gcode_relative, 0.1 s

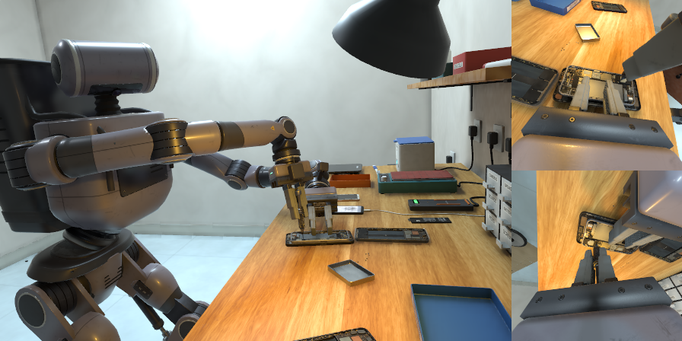R 560 -7 71, 21 -28 -94, 80 60 0, 13. L 607 20 25, 15 -86 -49, -99 -17 -1, 28. Camera 729 -835 339, -30 94 -18, 95 29 -9

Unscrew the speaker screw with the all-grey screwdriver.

T1 G91 G1 X-0.3 Y-1.1 Z0.0 A0.1 B0.2 C8.9 S3.3
T2 G91 G1 X0.0 Y0.1 Z0.0
